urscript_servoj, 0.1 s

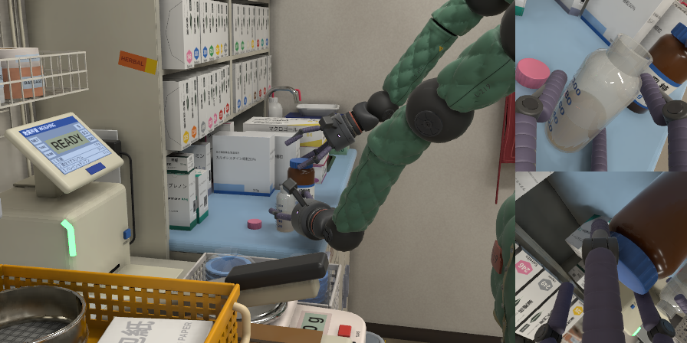R joints 39 2 63 69 102 30 -58, 603 -434 146, 84 13 -52, -52 -7 -85, 69. L joints -21 62 66 30 144 50 60, 599 -295 50, 60 -80 -10, -35 -37 86, 69. Torso joints 253. Camera 368 982 473, 22 -94 -25, -97 -23 -1
servoj([0.6783, 0.0436, 1.1036, 1.1970, 1.7833, 0.5149, -1.0068]) # right
rq_move(82) # right
servoj([-0.3750, 1.0850, 1.1556, 0.5214, 2.5214, 0.8747, 1.0533]) # left
rq_move(82) # left
set_torso([0.253])

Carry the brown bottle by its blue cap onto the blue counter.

servoj([0.6776, 0.0306, 1.0992, 1.2113, 1.7760, 0.5123, -0.9976]) # right
rq_move(39) # right
servoj([-0.3733, 1.0907, 1.1534, 0.5191, 2.5200, 0.8760, 1.0531]) # left
